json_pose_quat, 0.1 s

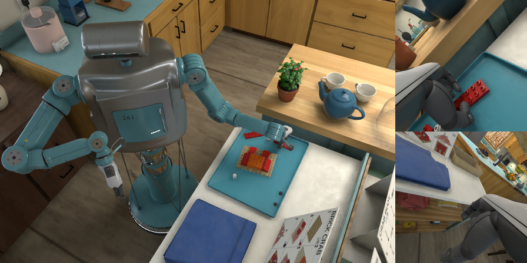R 352 -122 983, 0 0 -100, 99 16 0, 54, tips 15 0 124, 16 95 125, 6 43 74. L 185 626 836, -2 2 -100, 68 -73 -3, 13, tips 17 -27 107, 17 -67 107, 6 -44 75. Base. Camera 1050 115 2130, -62 8 -78, 19 98 -6
{"right": {"position": [0.352, -0.122, 0.983], "rotation": [0.000, 0.649, 0.761, 0.002], "gripper": 0.054, "thumb": [0.015, 0.000, 0.124], "index": [0.016, 0.095, 0.125], "middle": [0.006, 0.043, 0.074]}, "left": {"position": [0.185, 0.626, 0.836], "rotation": [0.012, -0.930, -0.368, 0.004], "gripper": 0.013, "thumb": [0.017, -0.027, 0.107], "index": [0.017, -0.067, 0.107], "middle": [0.006, -0.044, 0.075]}, "base": [0.000, 0.000, 0.000]}

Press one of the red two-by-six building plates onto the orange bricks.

{"right": {"gripper": 0.055, "thumb": [0.015, -0.001, 0.124]}, "left": {"position": [0.185, 0.626, 0.827], "gripper": 0.014}}
